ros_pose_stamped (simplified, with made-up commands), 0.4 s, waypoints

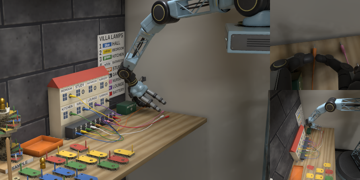R 594 -621 27, -36 -38 -85, -83 55 11, 3, tips 0 -16 158, 30 126 155, 0 11 160, -30 126 155. Base. Camera 234 1792 709, 17 -96 -23, -98 -17 0
pose: {position: {x: 0.5943, y: -0.6211, z: 0.0267}, orientation: {x: 0.468, y: -0.840, z: 0.081, w: 0.262}}
gripper: {position: 0.0029}
thumb: {thumb_x: 0.0000, thumb_y: -0.0155, thumb_z: 0.1585}
index: {index_x: 0.0303, index_y: 0.1257, index_z: 0.1551}
middle: {middle_x: 0.0000, middle_y: 0.0107, middle_z: 0.1605}
ring: {ring_x: -0.0303, ring_y: 0.1259, ring_z: 0.1555}
base: {forward: 0.0000, left: 0.0000, turn_left: 0.000}

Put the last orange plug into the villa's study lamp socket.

pose: {position: {x: 0.5823, y: -0.4944, z: 0.1135}, orientation: {x: 0.571, y: -0.714, z: 0.200, w: 0.352}}
gripper: {position: 0.0000}
thumb: {thumb_x: 0.0000, thumb_y: 0.0014, thumb_z: 0.1463}
index: {index_x: 0.0303, index_y: 0.1259, index_z: 0.1550}
middle: {middle_x: 0.0000, middle_y: -0.0163, middle_z: 0.1413}
ring: {ring_x: -0.0303, ring_y: 0.1260, ring_z: 0.1554}
base: {forward: -0.0001, left: 0.0000, turn_left: 0.000}
